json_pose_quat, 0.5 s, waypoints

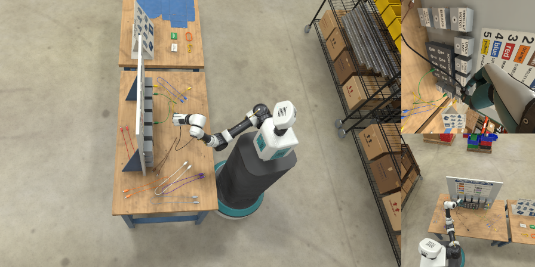R 543 -287 421, -8 -77 -63, 98 7 -21, 3, tips 15 33 124, 16 58 126, 7 45 63, -10 43 56, -22 42 51. Base. Camera 824 570 1968, -22 -41 -88, -96 27 12
{"arm": {"position": [0.543, -0.287, 0.421], "rotation": [0.245, 0.581, 0.690, -0.355], "gripper": 0.003, "thumb": [0.015, 0.033, 0.124], "index": [0.016, 0.058, 0.126], "middle": [0.007, 0.045, 0.063], "ring": [-0.010, 0.043, 0.056], "little": [-0.022, 0.042, 0.051]}, "base": [0.000, 0.000, 0.000]}

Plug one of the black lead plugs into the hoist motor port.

{"arm": {"position": [0.587, -0.236, 0.280], "rotation": [0.264, 0.390, 0.849, -0.239], "gripper": 0.000, "thumb": [0.017, 0.047, 0.120], "index": [0.018, 0.044, 0.121], "ring": [-0.010, 0.042, 0.056], "little": [-0.021, 0.041, 0.052]}}
